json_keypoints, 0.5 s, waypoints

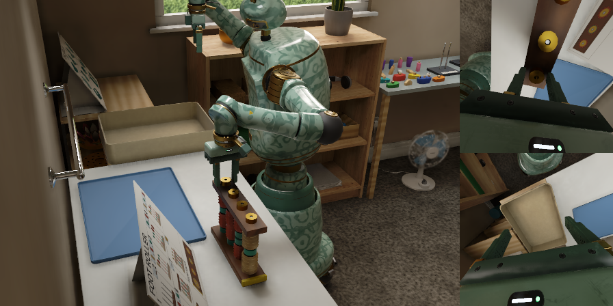R 351 -102 411, 1 0 -100, -1 100 0, 110. L 340 550 201, 0 0 -100, 97 25 0, 42. Base. Camera 522 1743 933, -14 -87 -47, -99 16 1
{"right": {"points": [350.5, -101.0, 531.1, 351.9, -166.5, 411.4, 350.8, -36.5, 410.8]}, "left": {"points": [340.0, 549.6, 321.3, 370.1, 557.7, 201.3, 309.8, 541.9, 201.3]}, "base": [0.0, 0.0, 0.000]}

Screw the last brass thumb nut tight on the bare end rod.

{"right": {"points": [350.6, -100.8, 530.9, 351.9, -166.4, 411.2, 350.8, -36.4, 410.6]}, "left": {"points": [340.6, 549.4, 322.2, 347.9, 579.9, 202.3, 332.8, 519.4, 202.2]}, "base": [-0.2, -0.1, 0.000]}
